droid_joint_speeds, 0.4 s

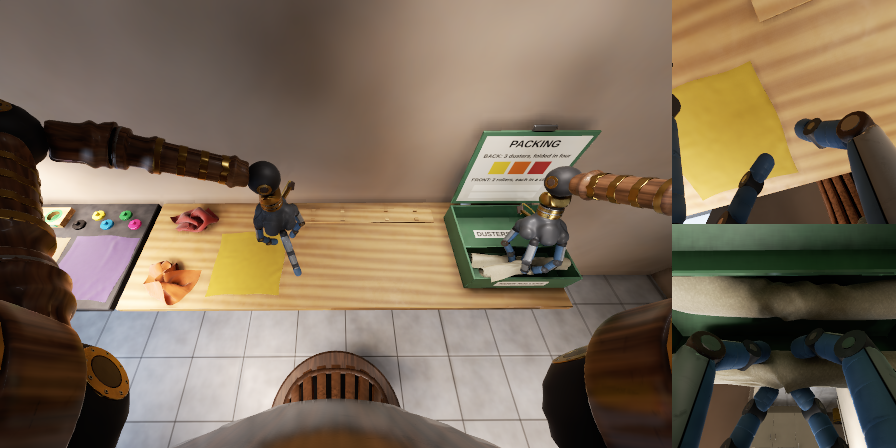R joints 71 92 -128 86 -79 78 -34, 466 -618 99, -45 0 -89, -63 -71 32, 43, tips 0 -33 178, 31 -8 177, -5 29 177, -29 7 177. L joints 43 93 -121 119 -104 61 14, 550 174 129, 0 0 -100, 42 -91 0, 39, tips 0 30 179, 143 0 160, 0 -30 178, -145 0 159. Torso joints 459. Base. Head 0 56. Camera 108 -3 871, 56 0 -83, 0 -100 0

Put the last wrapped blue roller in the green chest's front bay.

[-0.06, -0.05, 0.00, -0.11, 0.01, 0.01, -0.03, 0.86, 0.000, 0.000, 0.000, 0.000, 0.000, 0.000, 0.000, 0.000, 0.000, 0.000, 0.000, 0.000, 0.00, 0.00, 0.00, 0.00, 0.00, 0.00, 0.00, 0.80, 0.000, 0.000, 0.000, 0.000, 0.000, 0.000, 0.000, 0.000, 0.000, 0.000, 0.000, 0.000, 0.000, 0.000, 0.000, 0.000, 0.00, 0.00]
